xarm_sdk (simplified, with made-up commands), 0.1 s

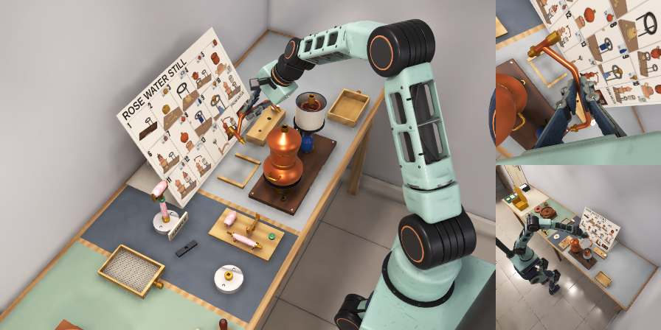R 599 -306 218, 52 2 -86, 83 -26 49, 9. Base. Camera 81 645 1167, 33 -59 -74, -88 -47 -1
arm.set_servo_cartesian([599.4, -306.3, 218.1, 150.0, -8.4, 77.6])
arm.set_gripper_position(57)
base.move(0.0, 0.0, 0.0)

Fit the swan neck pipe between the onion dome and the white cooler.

arm.set_servo_cartesian([584.7, -319.5, 267.9, 140.8, -10.9, 79.1])
arm.set_gripper_position(2)
base.move(0.0, -0.1, 0.0)
